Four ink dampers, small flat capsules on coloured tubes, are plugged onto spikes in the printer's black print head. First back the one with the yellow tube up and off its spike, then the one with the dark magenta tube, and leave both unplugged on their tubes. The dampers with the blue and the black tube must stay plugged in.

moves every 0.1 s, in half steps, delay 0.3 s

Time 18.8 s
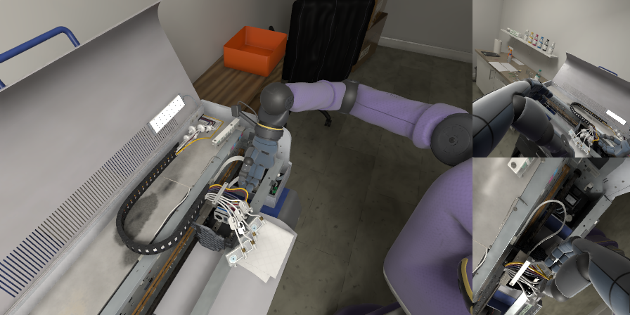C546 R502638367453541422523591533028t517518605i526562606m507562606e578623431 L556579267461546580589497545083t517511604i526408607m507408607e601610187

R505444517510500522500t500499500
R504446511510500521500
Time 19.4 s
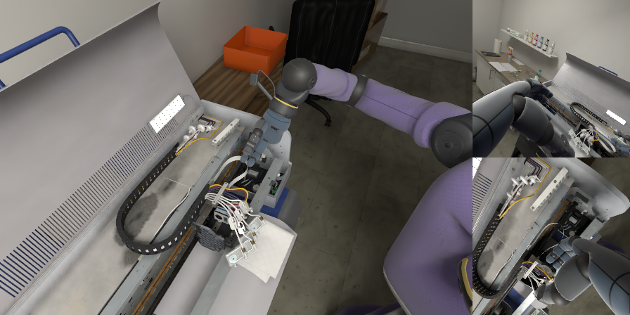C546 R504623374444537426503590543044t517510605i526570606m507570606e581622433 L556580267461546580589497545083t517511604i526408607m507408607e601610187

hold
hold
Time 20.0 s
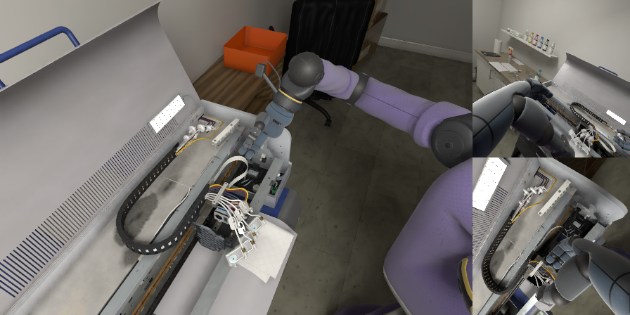C546 R503620374442536427497589546044t516510605i526570606m507570606e581622433 L556579267461546580589497545083t517511604i526408607m507408607e601610187

hold
hold
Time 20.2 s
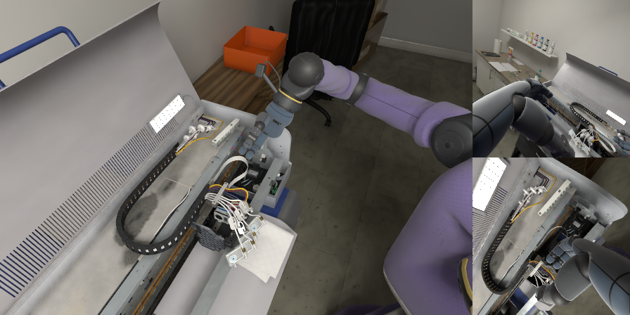C546 R503620374442536427497589546044t516510605i526570606m507570606e581622433 L556579267461546580589497545083t517511604i526408607m507408607e601610187

hold
hold
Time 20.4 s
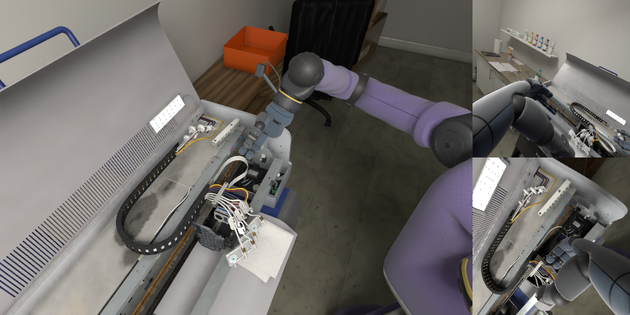C546 R503620374442536427497589546044t516510605i526570606m507570606e581622433 L556579267461546580589497545083t517511604i526408607m507408607e601610187

hold
hold
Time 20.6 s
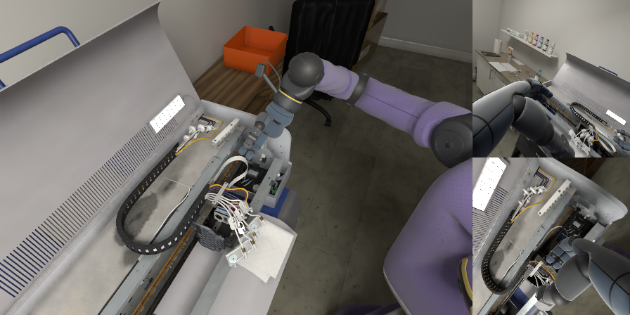C546 R504620374442536427497589546044t516510605i526570606m507570606e581622433 L556579267461546580589497545083t517511604i526408607m507408607e601610187

hold
hold
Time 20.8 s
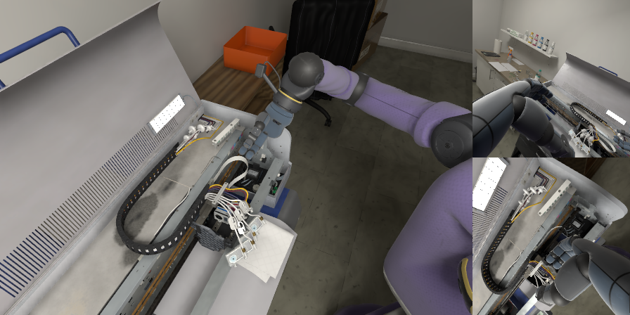C546 R504620374442536427497589546044t516510605i526570606m507570606e581622433 L556579267461546580589497545083t517511604i526408607m507408607e601610187

hold
hold
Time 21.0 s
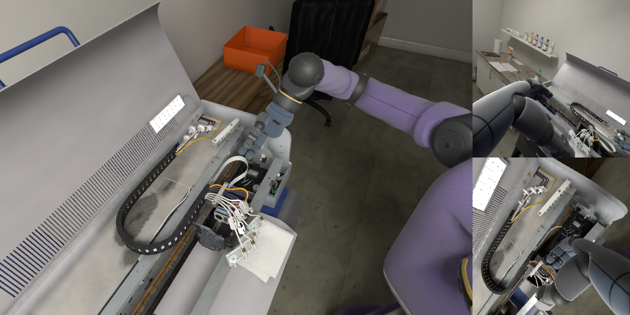C546 R504620374442536427497589546044t516510605i526570606m507570606e581622433 L556579267461546580589497545083t517511604i526408607m507408607e601610187

hold
hold
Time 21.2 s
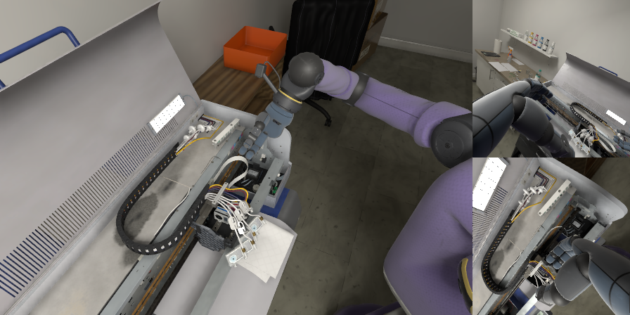C546 R504620374442536427497589546044t516510605i526570606m507570606e581622433 L556579267461546580589497545083t517511604i526408607m507408607e601610187

done
